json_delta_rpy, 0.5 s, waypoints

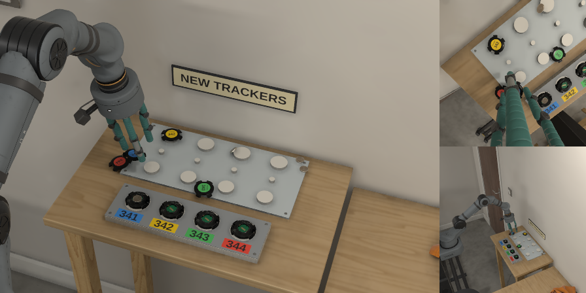R 677 54 63, 15 -13 -98, 8 -99 14, 52. Base. Camera -305 -474 1104, 69 23 -69, 33 -94 1

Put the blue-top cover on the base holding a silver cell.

{"arm": {"position": {"x": -75.8, "y": -38.7, "z": -0.4}, "rotation": {"roll": -2.2, "pitch": -4.8, "yaw": -37.0}, "grip": 0.39}}
